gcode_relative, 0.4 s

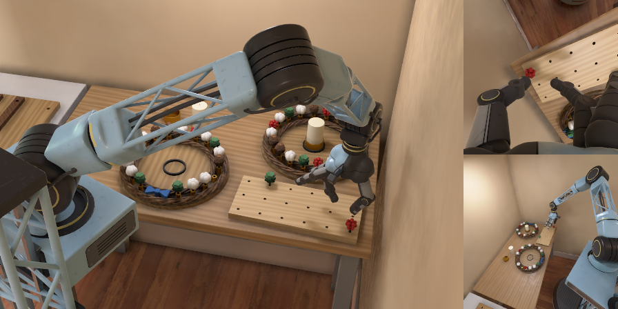R 661 -377 122, -1 1 -100, 12 99 1, 38, tips 0 -32 176, 30 125 157, 0 30 178, -30 122 159. Base. Camera -499 -821 1271, 63 44 -64, 57 -82 1

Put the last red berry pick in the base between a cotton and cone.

G91 G1 X0.1 Y-22.4 Z-4.4 A0.0 B0.0 C0.0 S38.2
